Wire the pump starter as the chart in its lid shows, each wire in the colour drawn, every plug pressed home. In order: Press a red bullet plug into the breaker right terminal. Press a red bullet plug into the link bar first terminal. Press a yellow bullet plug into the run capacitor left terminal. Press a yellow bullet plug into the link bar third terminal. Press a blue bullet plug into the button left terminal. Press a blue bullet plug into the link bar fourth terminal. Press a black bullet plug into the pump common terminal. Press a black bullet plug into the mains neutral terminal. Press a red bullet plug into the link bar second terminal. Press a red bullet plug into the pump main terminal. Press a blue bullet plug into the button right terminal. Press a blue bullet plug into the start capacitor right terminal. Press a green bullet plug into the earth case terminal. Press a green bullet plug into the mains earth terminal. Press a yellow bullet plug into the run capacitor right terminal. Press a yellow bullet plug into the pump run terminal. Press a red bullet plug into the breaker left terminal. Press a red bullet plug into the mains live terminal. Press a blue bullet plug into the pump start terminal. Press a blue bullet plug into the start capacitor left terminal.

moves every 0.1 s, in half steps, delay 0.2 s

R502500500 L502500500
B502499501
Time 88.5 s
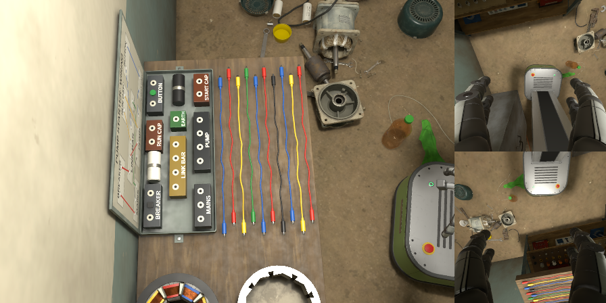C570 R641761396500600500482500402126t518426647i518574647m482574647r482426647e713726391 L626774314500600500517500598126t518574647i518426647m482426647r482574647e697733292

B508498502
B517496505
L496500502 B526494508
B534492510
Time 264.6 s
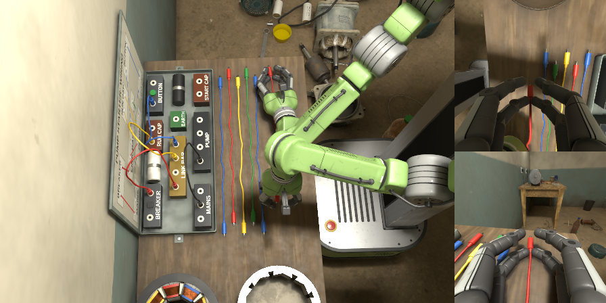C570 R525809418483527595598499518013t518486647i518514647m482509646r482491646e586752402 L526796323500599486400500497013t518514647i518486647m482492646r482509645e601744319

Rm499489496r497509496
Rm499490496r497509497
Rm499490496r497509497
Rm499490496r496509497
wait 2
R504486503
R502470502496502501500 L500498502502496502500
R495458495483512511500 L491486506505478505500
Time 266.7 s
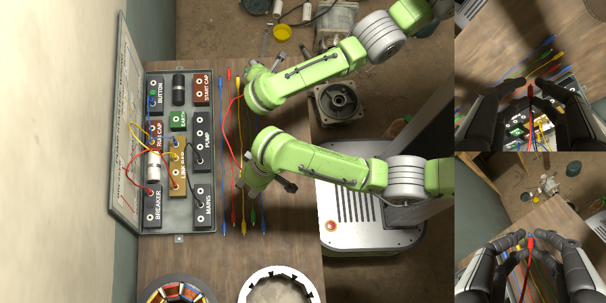C570 R516788405503583556581531450013t518486647i518514647m482509646r482491647e581743406 L507783332484599504450495414013t518514647i518486647m482492646r482509645e588749321

R469484455462532525500 L438490524510460510500
R469486455460532524500 L415494523507474506500
R469486453460530524500 L395500521504488503500
R469488453460530524500 L385510521502496502500
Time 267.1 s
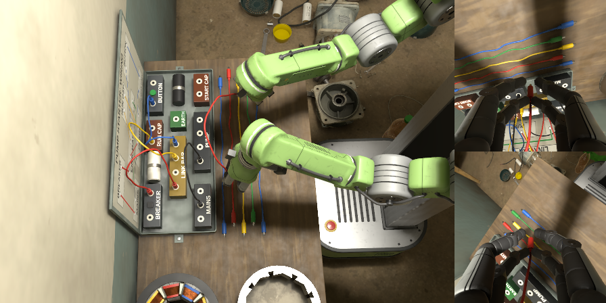C570 R508785393496596527559524423013t518486647i518514647m482509646r482491647e578748406 L492781337476597504481500402013t518514647i518486647m482492646r482509645e578750323

R469488451460532524500 L390520520
R469486451460532524500 L411534516
R471486453463530523500 L436544511
R484490470476518515500 L468540506
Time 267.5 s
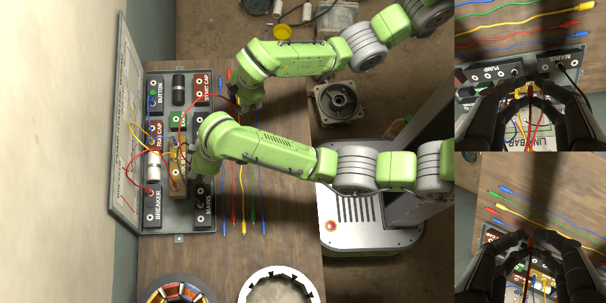C570 R501783383484599504539510408013t518486647i518514647m482509646r482491647e576756406 L471784341476597504483500401013t518514647i518486647m482492646r482509645e559744326

L487524501
L498512500
hold
hold
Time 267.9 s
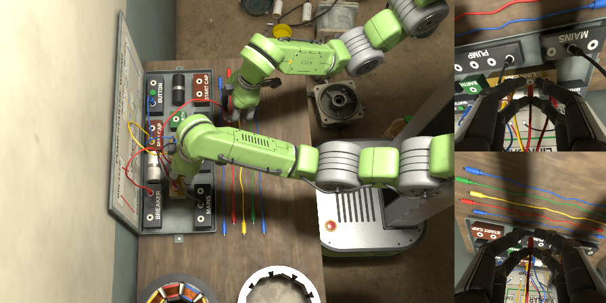C570 R498782377475596493528500404013t518486647i518514647m482509646r482491647e576759406 L464791342475597505483500401013t518514647i518486647m482492646r482509645e555744327

hold
hold
L500504502500500502500
L497510504
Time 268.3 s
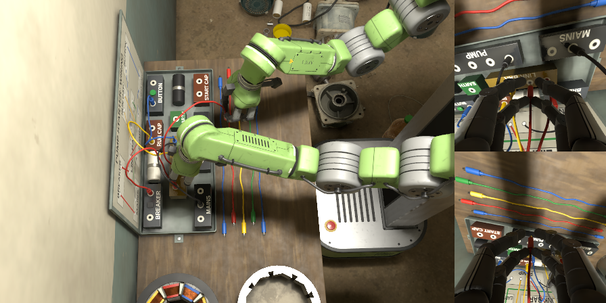C570 R498782378475596493528500404013t518486647i518514647m482509646r482491647e576759406 L464792342475597505483500401013t518514647i518486647m482492646r482509645e555744327

L498510502
L500506500
L502506500
L502508500
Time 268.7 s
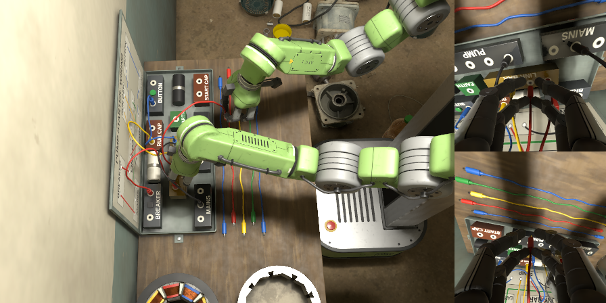C570 R498782378475596493528500404013t518486647i518514647m482509646r482491647e576759406 L463794343474596504483500401013t518514647i518486647m482492646r482509645e555745327

L502510500
L504510499
L506512499
L509516498
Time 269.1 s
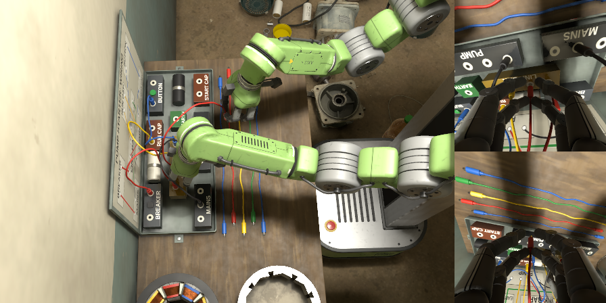C570 R498782378475596493528500404013t518486647i518514647m482509646r482491647e576759406 L463795343474596504483500401013t518514647i518486647m482492646r482509645e556745327

L509514498
hold
hold
hold
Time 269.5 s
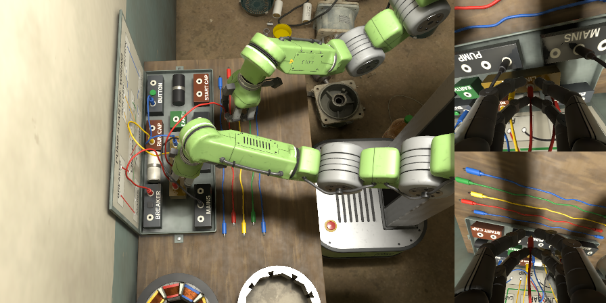C570 R498782378475596493528500404013t518486647i518514647m482509646r482491647e576759406 L464796342473596504483500401013t518514647i518486647m482493645r482509645e556746327

L506518499
L506528499
L508534500
L508534500
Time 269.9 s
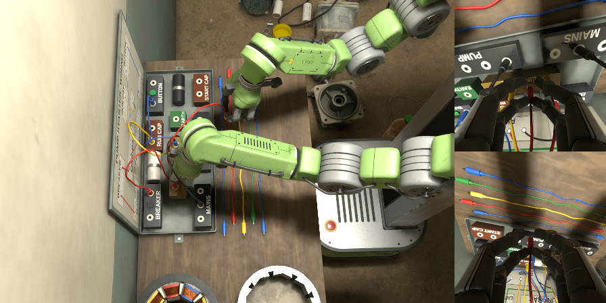C570 R498782378475596493528500404013t518486647i518514647m482509646r482491647e576759406 L464797343473596505483500401013t518514647i518486647m482493645r482510645e557747327

L511534498m500506498
Lm500509496
Lm500513494
L511532498m500518493
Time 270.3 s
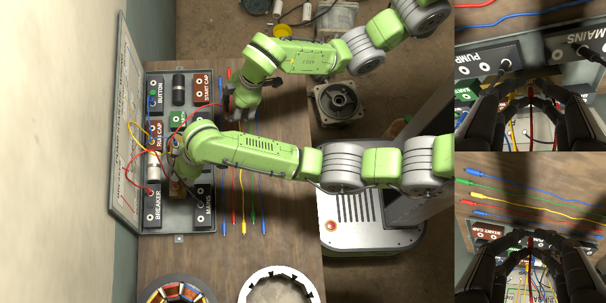C570 R498782378475596493528500404013t518486647i518514647m482509646r482491647e576759406 L464798343471596505483499401013t518514647i518486647m482492644r482509644e557747327

L511530498m500497502r500506503
L509520498499500494500m500492503r500507503
L506506499499500496500m500490503r500507503
L502486498500500500500m500492503r500505502
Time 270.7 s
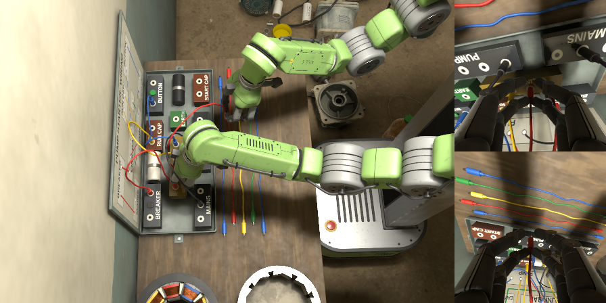C570 R498782378475596493528500404013t518486647i518514647m482509646r482491647e576759406 L465799343472596505483500401013t518514647i518486647m482489645r482513646e558747327

L505464497m500498501
L521442496500500502500m500502500
R506496499 L542432495m500503499
L570434490r500499500
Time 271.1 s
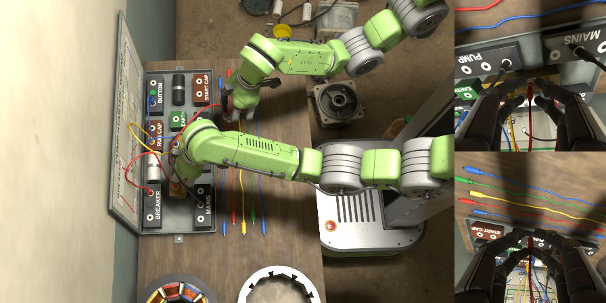C570 R497782378475597493528500404013t518486647i518514647m482509646r482491647e576759406 L466793342471596505483500401012t518514647i518486647m482483648r482517647e559747326

R501500494 L593444485r500498499
R487504465 L611464478499500496500r500497499
R469508434500502500500 L618484476498502491500
R444518435 L604498473496514489500
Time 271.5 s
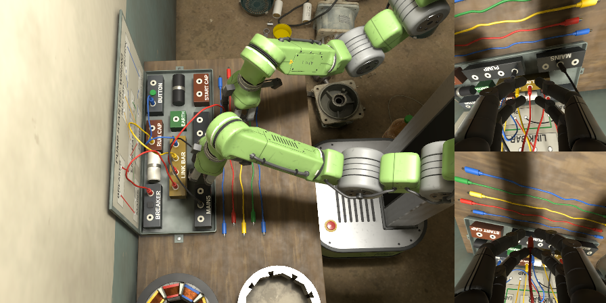C570 R496782373475597493528500404013t518486647i518514647m482509646r482491647e575759405 L487781339471596504483499401012t518514647i518486647m482485647r482515647e572750324

R426528452 L584506471492526488500
R429536471498500500500 L559512472489540485500
R446538485 L540514474485550485500
R471530494 L532514474484556487500
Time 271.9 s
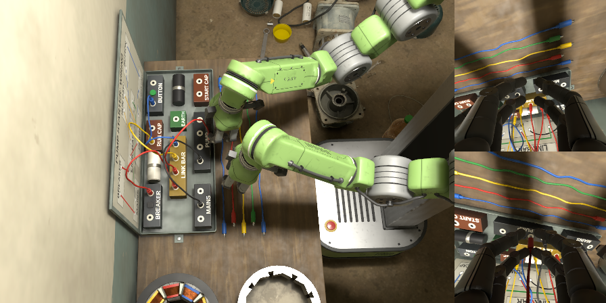C570 R482789363476597493528500404013t518486647i518514647m482509646r482491647e564755399 L502782332480598504462496408012t518514647i518486647m482485647r482514647e585751321

R490518500 L530514476484556487500
R500508502 L530514476484556487500
L528514475484556487500
L526514475484558487500
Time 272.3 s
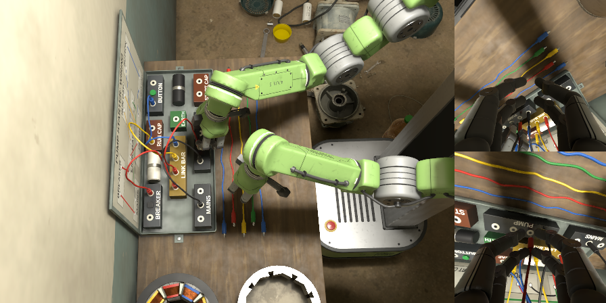C570 R479793363476597493528500404013t518486647i518514647m482509646r482491647e562754398 L508786327490599499428492431012t518514647i518486647m482485647r482514647e587748320

L523514476484558487500
L525514479484556487500
R502498500 L525514481484556487500
L526514481484556488500
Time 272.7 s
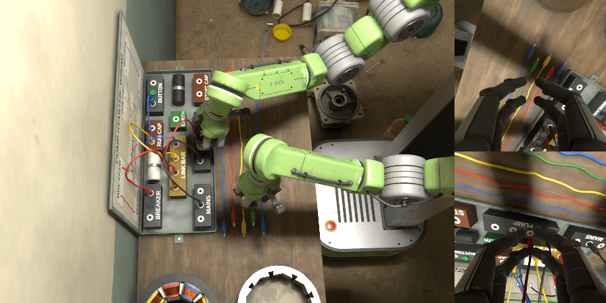C570 R479793363475597493528500404013t518486647i518514647m482509646r482491647e562754398 L513789321498600490406495467012t518514647i518486647m482485647r482514647e589745320

L524514483486552489500
L517508489491532492500
L507502497496514497500
hold
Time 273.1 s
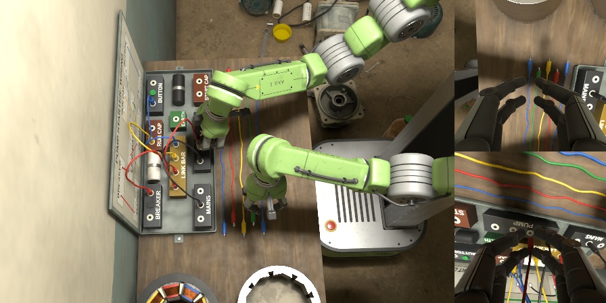C570 R479792363475597493528500404013t518486647i518514647m482509646r482491647e562754398 L517791318500599483400500496012t518514647i518486647m482485647r482514647e592743320

hold
hold
L502498500
hold
R504498503
